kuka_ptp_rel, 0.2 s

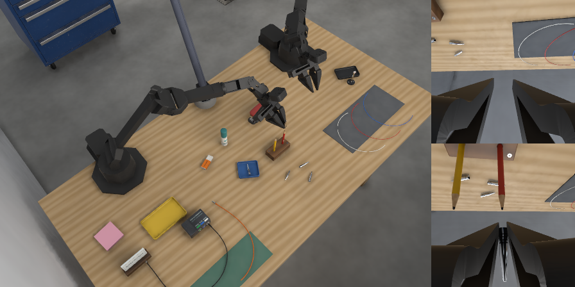R joints 73 43 53 -51 63 76, 383 85 146, 78 16 -61, -21 98 -1, 7. L joints 51 -18 126 -44 46 68, 358 259 195, 70 -9 -71, 12 99 0, 18. Camera 871 -546 1265, -44 30 -85, 62 78 -5

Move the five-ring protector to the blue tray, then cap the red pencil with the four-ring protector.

R: PTP_REL {A1 -0.09, A2 0.10, A3 1.47, A4 -0.61, A5 -1.09, A6 1.49}
R: GRIP(3.4)
L: GRIP(18.0)
